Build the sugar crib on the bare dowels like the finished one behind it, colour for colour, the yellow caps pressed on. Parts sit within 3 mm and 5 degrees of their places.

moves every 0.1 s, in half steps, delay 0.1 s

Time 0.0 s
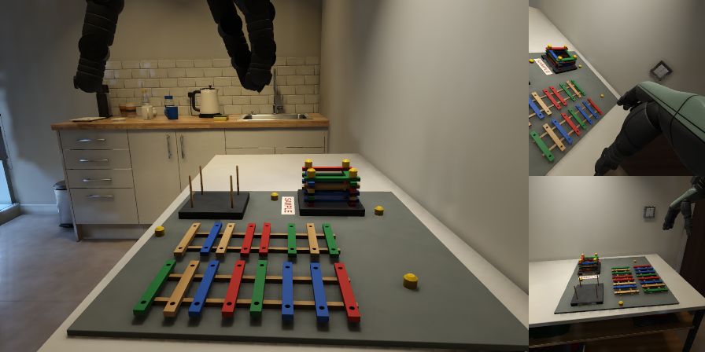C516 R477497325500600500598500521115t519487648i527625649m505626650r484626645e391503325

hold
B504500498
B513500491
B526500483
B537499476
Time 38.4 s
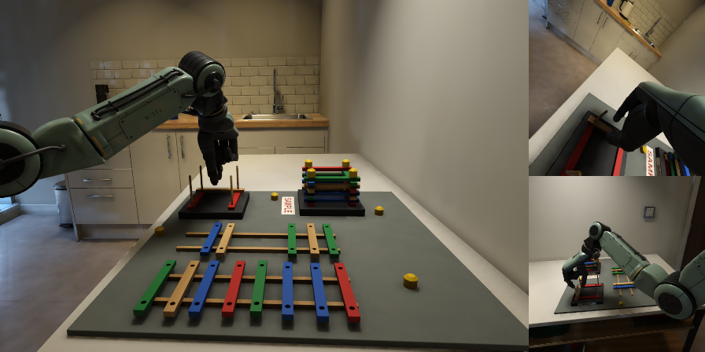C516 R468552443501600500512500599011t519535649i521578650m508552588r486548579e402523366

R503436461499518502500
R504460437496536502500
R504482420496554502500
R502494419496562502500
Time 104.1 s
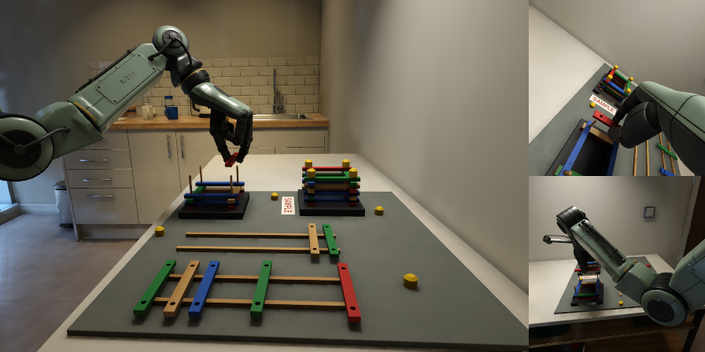C516 R480538433500600499599500486001t520543648i522570650m508554576r486551568e398521378

R501526498500496500500
R501524498
R500516500
R500514500
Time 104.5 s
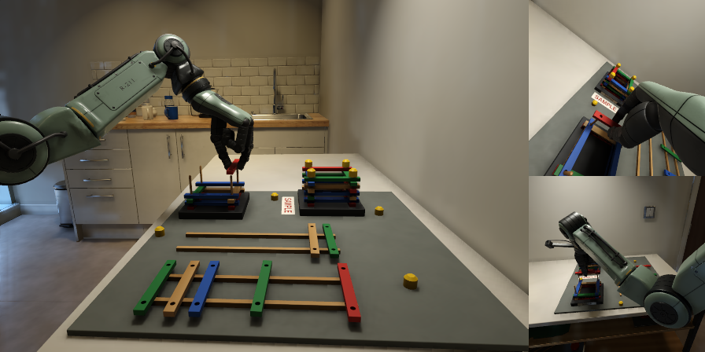C516 R480542433500600499599500488001t520543648i522570650m508554576r486551568e397522376

R500512500
hold
R500502500
hold
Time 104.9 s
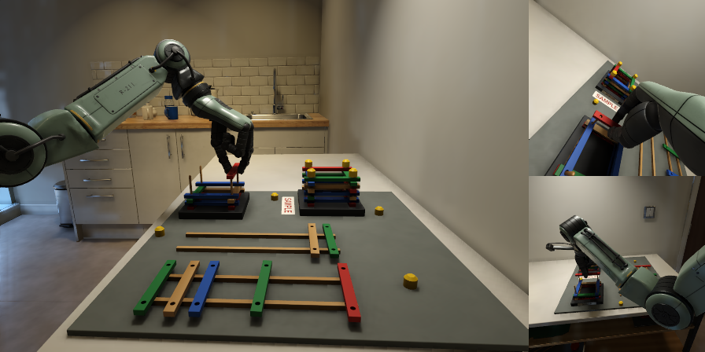C516 R480544433500600499599500488001t520543648i522570650m508554576r486551568e396523375

hold
R500508500
R500518500
R499532497
R500538500
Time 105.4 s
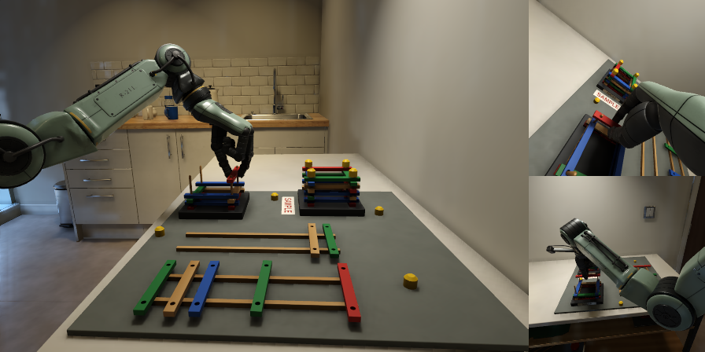C516 R480547433500600499599500488001t520543648i522570650m508554576r486551568e395523375

R500532500
R500520500
hold
R500502500
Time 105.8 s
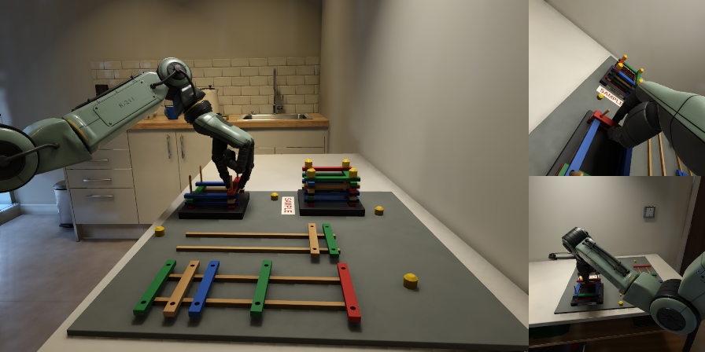C516 R480554433500600499599500488001t520543648i522570650m508554576r486551568e394524373

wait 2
Rt501506498i501494498
Rt501500500i500499500
Rt500499500i500501500
hold
Rt500499500i500501500
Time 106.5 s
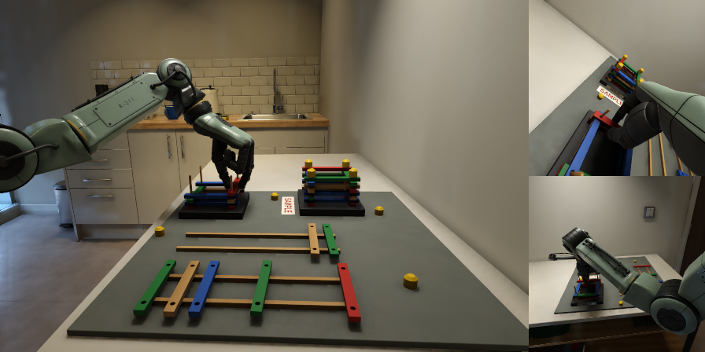C516 R480554433500600499599500488003t520541649i522572650m508554576r486551568e394524373

Ri500501500
Rt500495500i499505500m500500501r500500501
Rm500500502r500498506
Rm500498508r500499506
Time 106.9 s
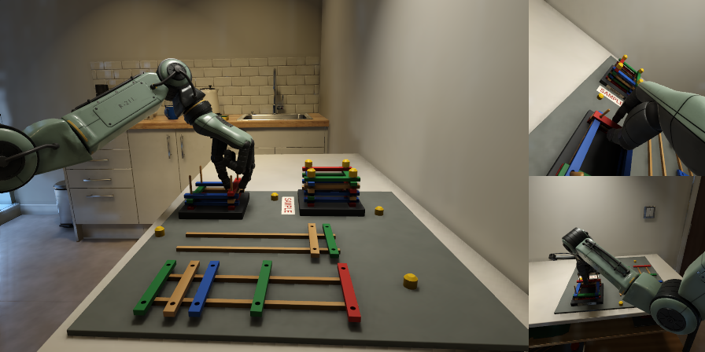C516 R480554433500600499599500488006t520539649i521574650m508554576r486551568e394524373

Rm500498510r500499507
Rm500500506r500499506
R500498500m500501504r500499505
R500490500m500500503r500499503
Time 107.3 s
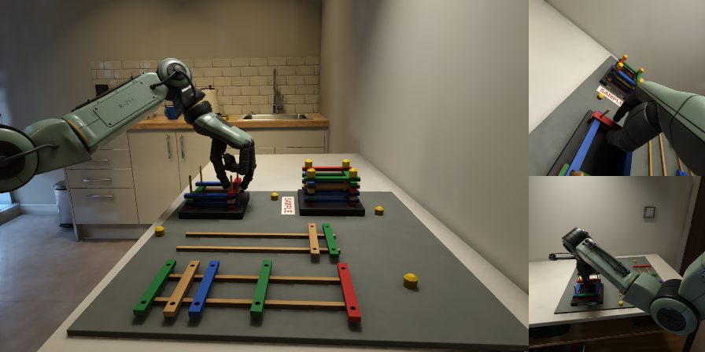C516 R480554433500600499599500488010t520536649i521577650m508553585r487549577e394524373

R500478500m500500503
R503458495m500500502
R508436488m500500502
R520434475
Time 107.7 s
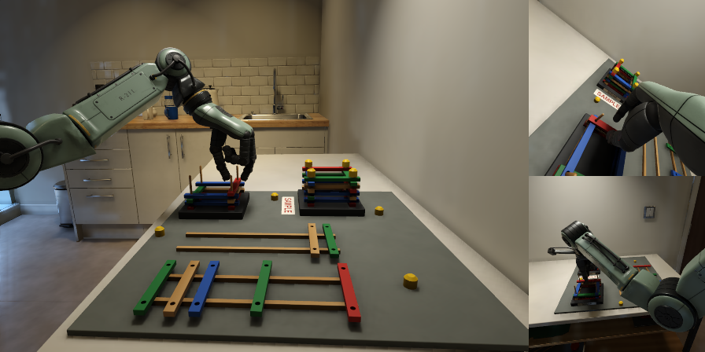C516 R480546432500600499599500488010t520536649i521577650m508553588r487548579e395523374

R536450455
R551474436
R561494423
R565508416
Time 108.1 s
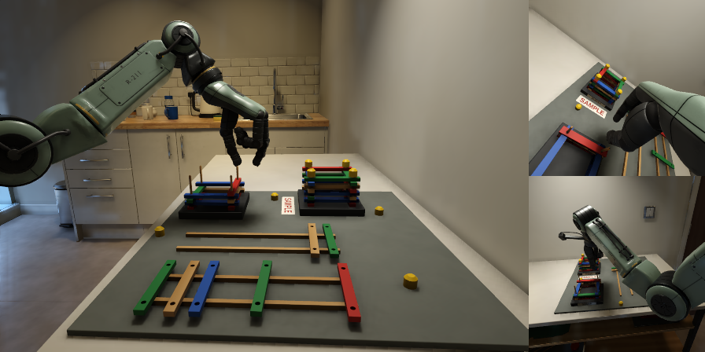C516 R489537421500600499599500488010t520536649i521577650m508552589r487548579e401522373

R565518416501498498500
R563526419
R562534421
R561540423500500500500
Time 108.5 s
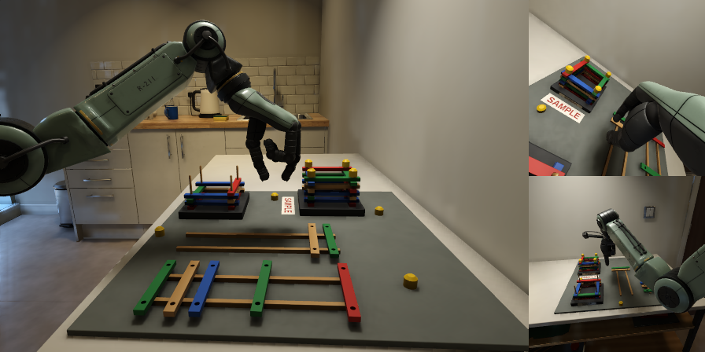C516 R504542403500600500599500489010t520536649i521577650m508552589r487548579e405522365

R558540426
R550536438
R537536453
R522534472
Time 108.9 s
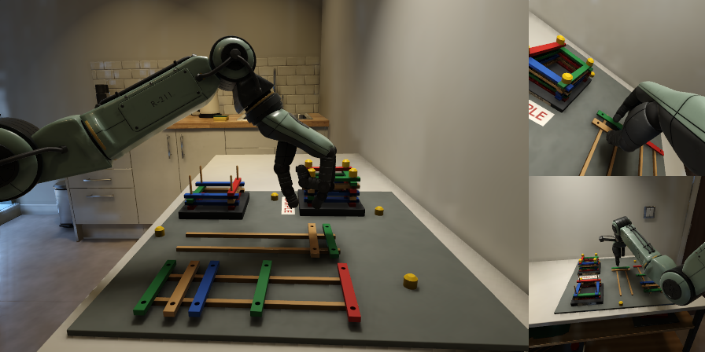C516 R515549389499600500599501489010t520536649i521577650m508552589r487548579e409522358

R510526490
R501516498
R500508500
R500502500501500498500
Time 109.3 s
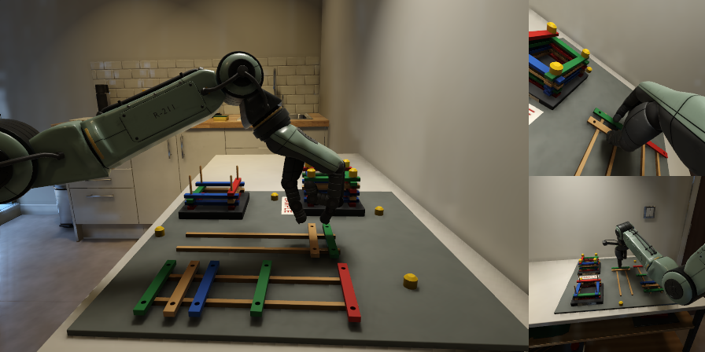C516 R518555385500600500599500489010t520536649i521577650m508552589r487548579e410522356

hold
hold
R500516500i500498500
R500530500t500504499i501494499m500500499
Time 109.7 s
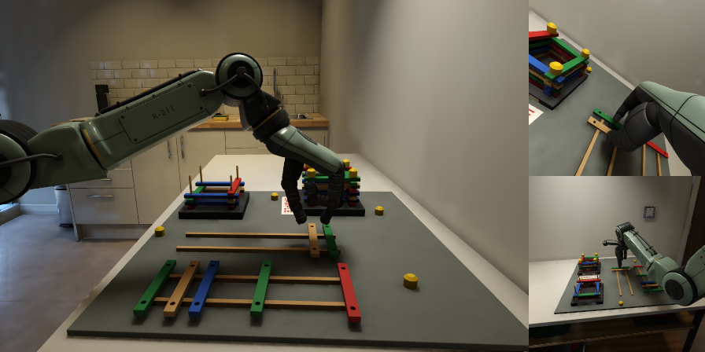C516 R518555385500600500599500489010t520536649i521577650m508552589r487548579e409522356

R500534500t500501500i500498500m500500501
R503528499t500502499i500497499m499500500
R500522500t500505499i501494498m500500498r500500498
R500514500t500498500i500501500m500501500r500500501
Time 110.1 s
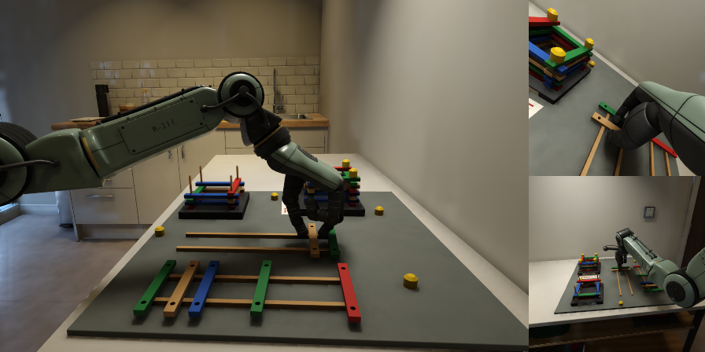C516 R518562385500600500599500489006t520537648i521573650m508552590r487548579e408523356

R500508500t500501500i500499500m501500500r500501500
R500502500t500505499i500495499m500500497r500501498
Rt500509498i501491498r500500496
Rt500507498m500500496r500500496
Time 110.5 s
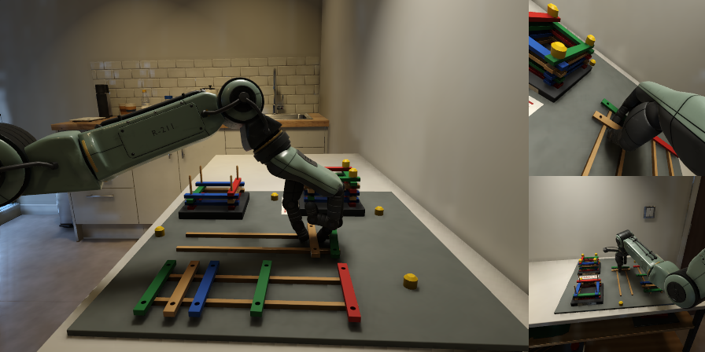C516 R518564385500600500599500489002t520540648i522570649m508553587r487549577e408523355

Rm500500496r500500497
Rt501509498i501492497m500500496r500500497
Ri501491497m500500496r500500497
Rt502510498m500500496r500501497
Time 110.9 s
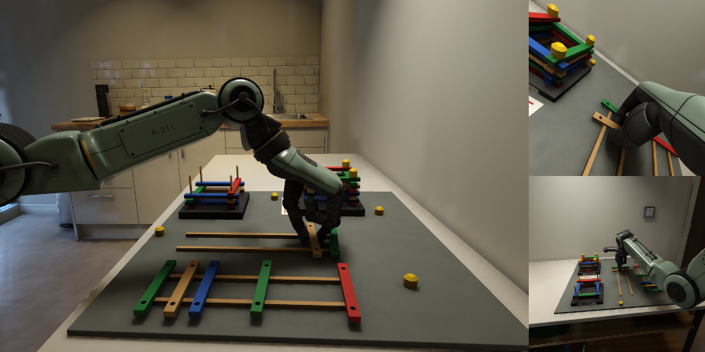C516 R518564385500600500599500489001t519541648i522569649m508553582r487549573e408523355

R500498500i502490497r500501497
R500486500m500500497r500501497
R496470502t501510497m500501497r500501497
R485450511
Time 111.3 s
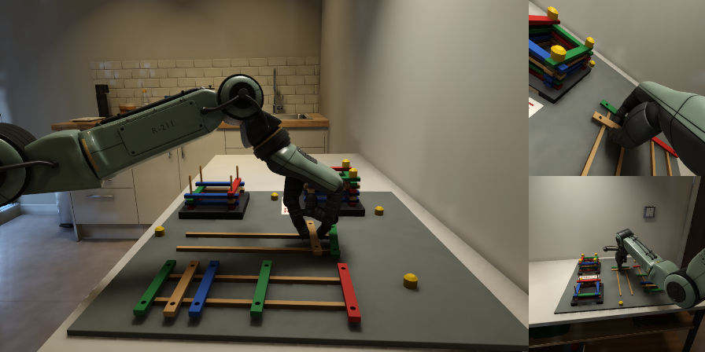C516 R518562385501600500599500489001t520541648i522569649m508553578r487550569e408523356

R471434524
R455430537499502502500
R444434546
R438440552
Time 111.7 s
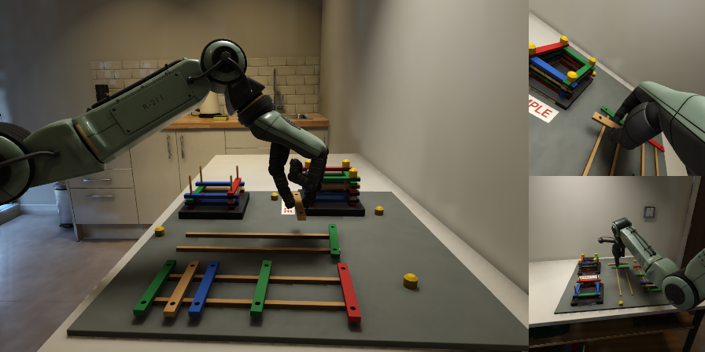C516 R510548391501600500599499488001t520541648i522569649m508554576r487551568e407523358

R434446554
R430456556499500502500
R427468559
R425484563
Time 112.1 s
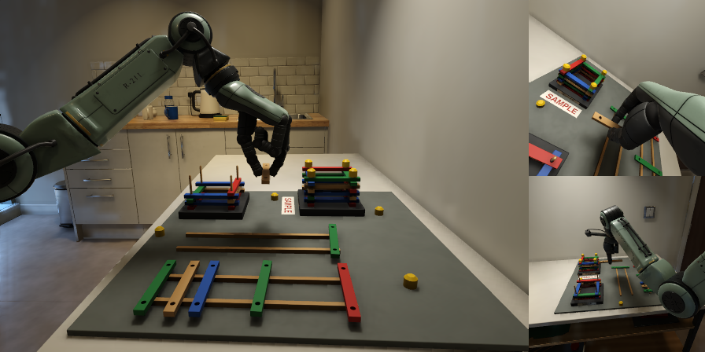C516 R496537403501600500599499488001t520541648i522569649m508554576r487551568e402524363

R421494565499502502500
R421498565
R422500563
R424502561t502510497r500501499
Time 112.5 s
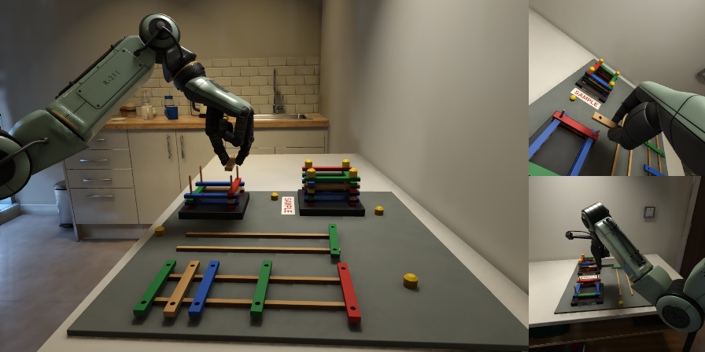C516 R479535417501600499599499487001t520541648i522569649m508554576r487551568e395525368

R427502559
R438500552
R448500544
R459504535
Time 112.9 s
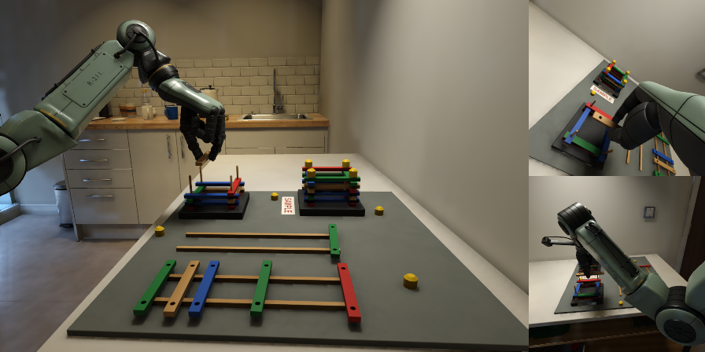C516 R463535430501600499599499487001t520541648i522569649m508554576r487552567e389526372

R467508526
R481510514
R494512505
hold
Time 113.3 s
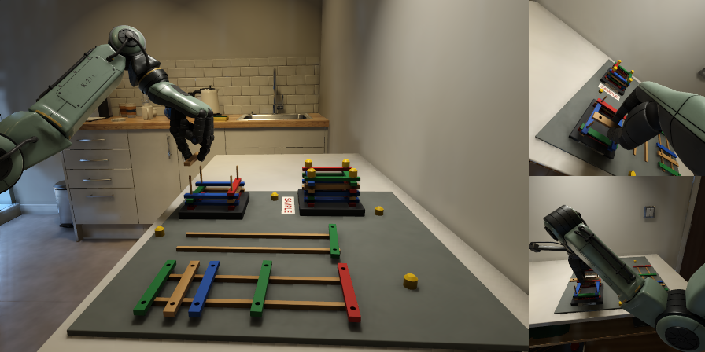C516 R457537434501600499599499487001t520541648i522569649m508554576r487552567e386526374

hold
hold
R500512500499502502500
R502524501
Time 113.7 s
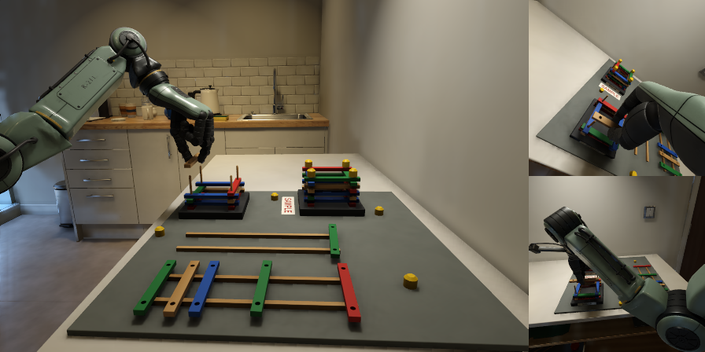C516 R457538435500600499599500487001t520541648i522569649m508554576r487552567e386526374

R502524501500500500500
R500518500
R498514499t503510497i501490497
R500512500
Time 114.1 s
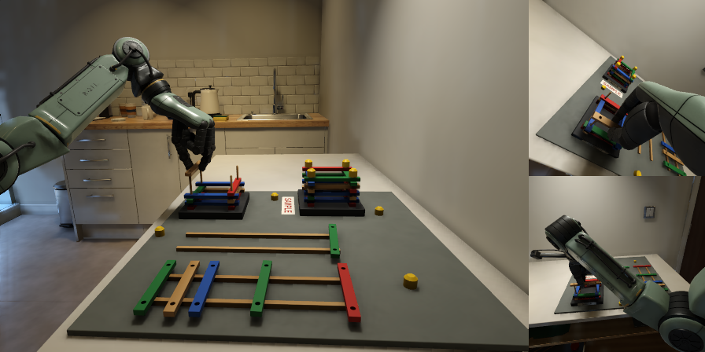C516 R458543435500600499599500486001t520541648i522569649m508554576r487552567e385527373

hold
R500502500
hold
hold
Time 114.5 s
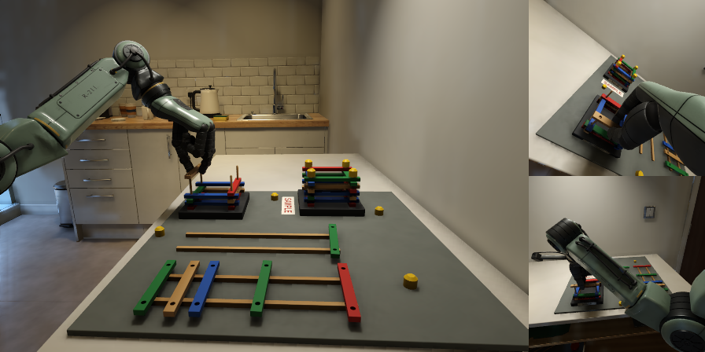C516 R458544435500600499599500486001t521541648i522569650m508554576r487552567e385527372

R500508500
R500520500
R500532500
R500538500
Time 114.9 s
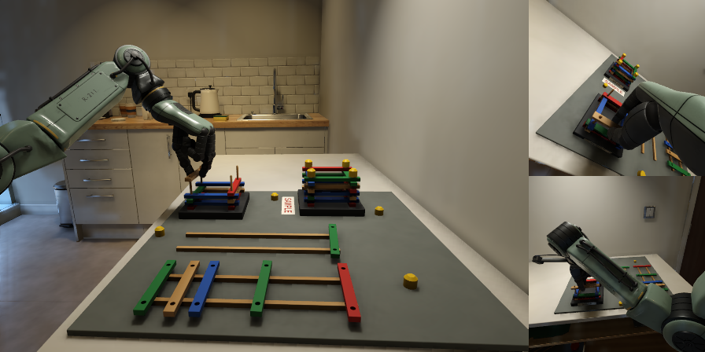C516 R458547435500600499599500486001t521541648i522569650m508554576r487552567e384527371

R498532499
R500520500
R500508500
hold
